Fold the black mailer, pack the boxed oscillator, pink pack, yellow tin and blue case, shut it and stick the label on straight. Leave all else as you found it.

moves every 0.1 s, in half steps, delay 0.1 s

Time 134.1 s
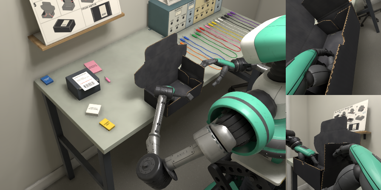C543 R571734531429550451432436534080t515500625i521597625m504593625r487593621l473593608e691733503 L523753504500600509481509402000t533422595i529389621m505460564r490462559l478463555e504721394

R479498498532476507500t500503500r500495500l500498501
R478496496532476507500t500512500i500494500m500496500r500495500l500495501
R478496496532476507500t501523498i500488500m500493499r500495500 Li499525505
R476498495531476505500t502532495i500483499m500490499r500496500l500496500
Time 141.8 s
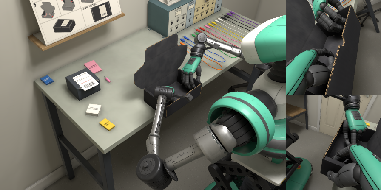C543 R558745527523590464426493433009t515541624i521564625m505566624r488565621l473564609e640723541 L523753503500600510481509402000t533422595i528390621m505460564r490462559l478463555e504720393

hold
Li501511503
R497502500498500501500
R498500501496502505500
R500498503496502508500
R501496502494500509500m499500500l499499499
R500494503493500510500t503525487
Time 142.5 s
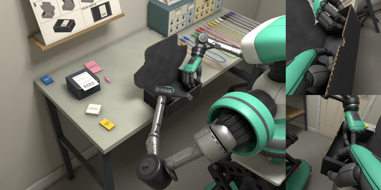C543 R559745527520591463426489434008t515541623i521564625m505566624r488564621l473564609e642723541 L523753503500600510481509402000t533422595i529390621m505460564r490462559l478463555e504721393

R500492503493500510500t503526487i499485495m500495498l499497499
Rt503525488l500498500
R497494500499500498500r500498500l501499500 Li500512504
R494496499504500492500r500499500
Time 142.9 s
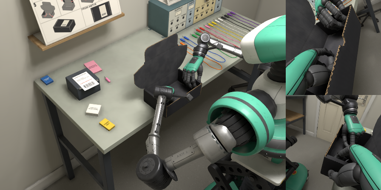C543 R559745527515590459427483434004t515543623i521563625m504563623r488563620l472562608e644724540 L523753503500600510481509402000t533422595i529391621m505460564r490462559l478463555e504721393

R494498499506500491500
R494500499506498491500r500499500 Li500511504
R494502499506498491500l499500500
R494504499504500492500
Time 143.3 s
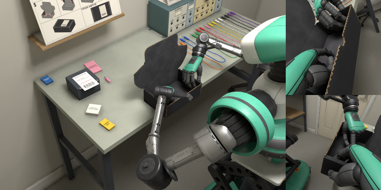C543 R559745527520590462426489434004t515544623i521563625m504563623r488562620l473562609e642723541 L523753503500600510481509402000t533422595i529390621m505460564r490462559l478463555e504720393

R497502500504500495500
R497502500r500497499l501499500
Li500510503
hold
